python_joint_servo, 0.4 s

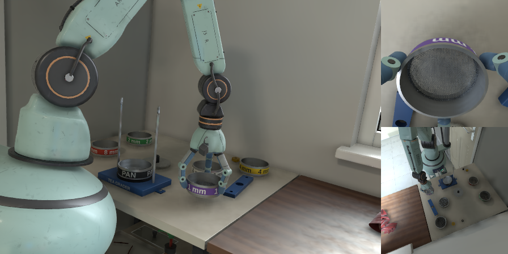R joints 36 22 133 20 18 -132, 255 -207 807, 1 0 -100, 21 98 0, 92, tips 0 -56 147, 46 26 147, -47 26 147. Torso joints 227. Base. Camera -576 -576 1168, 87 44 -23, 47 -88 10
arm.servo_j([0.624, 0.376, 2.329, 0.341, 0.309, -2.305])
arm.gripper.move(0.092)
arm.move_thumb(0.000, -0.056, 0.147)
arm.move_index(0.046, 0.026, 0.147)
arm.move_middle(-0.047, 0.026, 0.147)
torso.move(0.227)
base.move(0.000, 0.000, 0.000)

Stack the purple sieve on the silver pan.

arm.servo_j([0.618, 0.354, 2.314, 0.304, 0.344, -2.261])
arm.gripper.move(0.077)
arm.move_thumb(0.000, -0.041, 0.146)
arm.move_index(0.026, 0.016, 0.144)
arm.move_middle(-0.027, 0.015, 0.144)
